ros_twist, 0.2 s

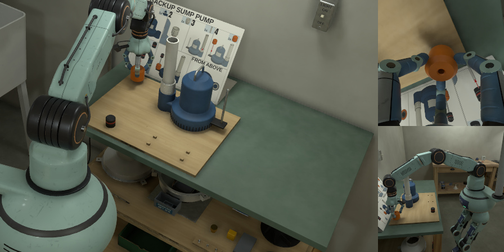R 653 7 68, -1 0 -100, 96 27 -1, 47, tips 0 -31 146, 27 16 146, -28 16 146. Base. Camera -870 -449 1157, 75 11 -65, 24 -96 11

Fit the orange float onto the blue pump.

twist: {linear: {x: 0.015, y: -0.066, z: 0.167}, angular: {x: 0.00, y: 0.00, z: 0.25}}
gripper: {position: 0.033}
thumb: {thumb_x: 0.000, thumb_y: 0.000, thumb_z: 0.000}
index: {index_x: 0.000, index_y: 0.000, index_z: 0.000}
middle: {middle_x: 0.000, middle_y: 0.000, middle_z: 0.000}
cmd_vel: {linear: {x: 0.000, y: 0.000}, angular: {z: 0.00}}
